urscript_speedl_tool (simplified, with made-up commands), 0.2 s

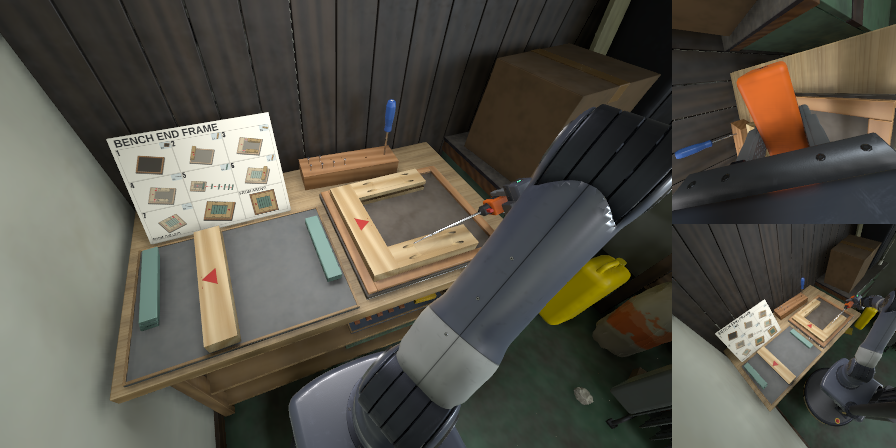R 446 553 566, -6 68 73, 41 68 -60, 42. Base. Head -20 49. Camera 680, 0 75 66, 100 0 0

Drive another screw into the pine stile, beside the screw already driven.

speedl(in_tool([0.000, 0.000, 0.000, 0.00, 0.00, 0.00]), a=5)
rq_move(181)
set_base([0.000, 0.000, 0.00])
set_head([0.00, 0.00])
